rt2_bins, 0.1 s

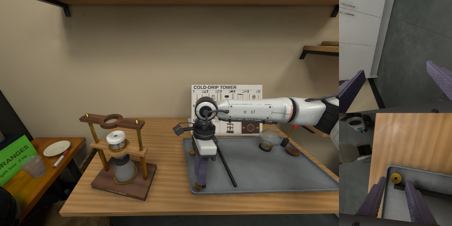R 377 -259 948, -16 7 -98, 91 -39 -17, 41. L -319 -27 602, -19 -84 -50, -20 54 -82, 128. Base. Head -24 30. Camera 152 -37 1381, 79 -36 -50, -41 -91 0

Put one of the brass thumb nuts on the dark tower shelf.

0 128 128 120 128 129 128 188 128 128 128 128 128 128 0 128 128 128 128 128
